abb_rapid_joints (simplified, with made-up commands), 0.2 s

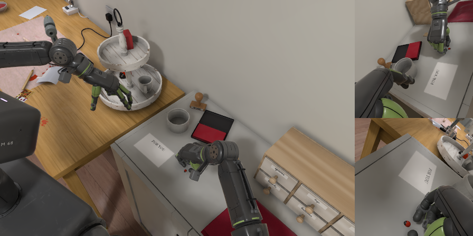R joints 49 44 -56 100 87 -68 -38, 440 -124 837, -5 3 -100, 17 99 2, 8, tips 17 29 105, 18 60 106, 7 43 71, -10 40 63, -21 39 57. L joints 107 64 -102 117 108 -53 1, 416 167 1005, -14 -11 -98, -63 78 0, 96, tips 15 13 123, 24 -106 124, 7 -106 125, -10 -40 66, -21 -39 60. Torso joints 395. Camera 29 -353 1667, 54 36 -76, 55 -83 0
T_ROB_R: MoveAbsJ [48.8,44.3,-55.9,99.9,87.4,-67.6,-37.9], v10, fine, tool0;
T_ROB_R: g_MoveTo 7.8;
T_ROB_R: Set_thumb [17.2,29.0,105.3];
T_ROB_R: Set_index [18.3,60.0,106.4];
T_ROB_R: Set_middle [6.7,43.4,70.6];
T_ROB_R: Set_ring [-9.6,40.1,62.9];
T_ROB_R: Set_little [-21.2,39.2,56.7];
T_ROB_L: MoveAbsJ [106.9,64.3,-101.9,116.8,107.6,-52.6,0.7], v10, fine, tool0;
T_ROB_L: g_MoveTo 96.0;
T_ROB_L: Set_thumb [14.7,12.5,122.9];
T_ROB_L: Set_index [23.9,-105.6,124.4];
T_ROB_L: Set_middle [6.6,-106.3,125.4];
T_ROB_L: Set_ring [-9.7,-40.4,65.8];
T_ROB_L: Set_little [-21.1,-39.4,59.7];
Set_torso [394.7];

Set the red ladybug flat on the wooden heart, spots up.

T_ROB_R: MoveAbsJ [48.8,44.5,-55.7,100.2,88.8,-68.5,-40.0], v10, fine, tool0;
T_ROB_R: g_MoveTo 9.1;
T_ROB_R: Set_thumb [17.3,28.2,105.9];
T_ROB_R: Set_index [18.1,60.1,106.4];
T_ROB_R: Set_middle [6.7,43.4,70.7];
T_ROB_R: Set_ring [-9.7,40.1,63.3];
T_ROB_R: Set_little [-20.8,39.2,56.7];
T_ROB_L: Set_thumb [14.8,12.1,122.8];
T_ROB_L: Set_index [23.8,-104.9,124.5];
T_ROB_L: Set_middle [6.5,-106.9,125.4];
T_ROB_L: Set_ring [-9.8,-40.3,65.0];
T_ROB_L: Set_little [-21.7,-39.4,59.2];
